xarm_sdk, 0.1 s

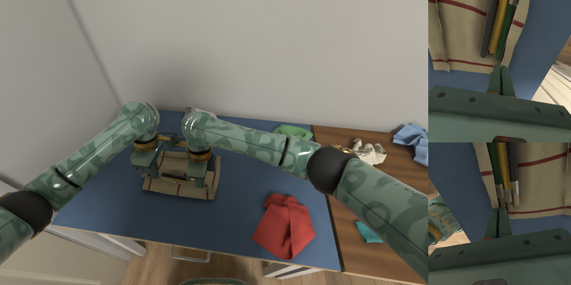R 405 44 837, -20 3 -98, 97 -16 -20, 2. L 435 188 840, -20 3 -98, -97 15 21, 2. Base. Head 0 52. Camera 136 0 1383, 62 0 -79, 0 -100 0
right.set_servo_cartesian([405.1, 43.5, 837.4, -168.5, 0.1, 80.6])
right.set_gripper_position(15)
left.set_servo_cartesian([435.5, 188.1, 839.7, 168.1, -0.1, -99.0])
left.set_gripper_position(15)
base.move(0.0, 0.0, 0.0)
head.move(0.1, 52.0)

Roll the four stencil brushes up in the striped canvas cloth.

right.set_servo_cartesian([414.8, 41.5, 828.8, -166.9, -0.2, 80.6])
right.set_gripper_position(28)
left.set_servo_cartesian([445.2, 186.1, 830.1, 166.5, 0.2, -99.0])
left.set_gripper_position(27)
base.move(0.0, -0.1, 0.0)
